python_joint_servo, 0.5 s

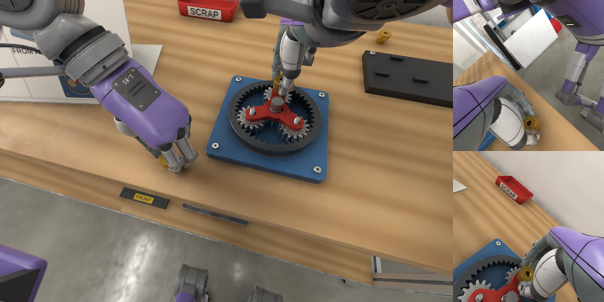R joints 140 30 -94 125 66 -82 87, 474 0 67, -1 1 -100, 98 19 -1, 20, tips 14 28 124, 24 63 125, 7 63 125, -10 42 58. L joints 144 75 -107 139 121 -61 -49, 310 144 24, 0 0 -100, 26 97 0, 20, tips 15 -29 124, 24 -63 126, 6 -63 126, -10 -43 56. Torso joints 277. Base. Head 15 60. Camera 189 17 302, 49 13 -86, 26 -96 0
right.servo_j([2.452, 0.527, -1.633, 2.180, 1.155, -1.433, 1.518])
right.gripper.move(0.020)
right.move_thumb(0.014, 0.028, 0.124)
right.move_index(0.024, 0.063, 0.125)
right.move_middle(0.007, 0.063, 0.125)
right.move_ring(-0.010, 0.042, 0.058)
left.servo_j([2.518, 1.305, -1.867, 2.429, 2.115, -1.057, -0.862])
left.gripper.move(0.020)
left.move_thumb(0.015, -0.029, 0.124)
left.move_index(0.024, -0.063, 0.126)
left.move_middle(0.006, -0.063, 0.126)
left.move_ring(-0.010, -0.043, 0.056)
torso.move(0.277)
base.move(0.000, 0.000, 0.000)
head.move(0.267, 1.043)

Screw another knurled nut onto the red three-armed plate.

right.servo_j([2.587, 0.150, -1.781, 1.853, 1.530, -1.852, 2.496])
right.gripper.move(0.005)
right.move_thumb(0.018, 0.040, 0.121)
right.move_index(0.023, 0.059, 0.123)
right.move_middle(0.006, 0.057, 0.123)
right.move_ring(-0.010, 0.043, 0.056)
left.servo_j([2.514, 1.304, -1.869, 2.426, 2.113, -1.054, -0.865])
left.gripper.move(0.005)
left.move_thumb(0.016, -0.040, 0.121)
left.move_index(0.022, -0.057, 0.124)
left.move_middle(0.006, -0.058, 0.124)
torso.move(0.278)
